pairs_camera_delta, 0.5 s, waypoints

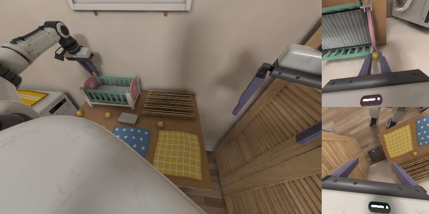R 271 39 275, -1 70 71, -79 -44 43, 128. L -422 -217 685, 4 41 91, -99 -7 8, 26. Base. Head 38 45. Camera 476, 0 -70 -71

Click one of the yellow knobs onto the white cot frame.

R: position x=-1 y=-1 z=+1 rotation rx=-0.1 ry=+0.3 rz=-0.2 | L: position x=+0 y=+0 z=+0 rotation rx=-0.8 ry=+0.2 rz=+0.3 grip=-26
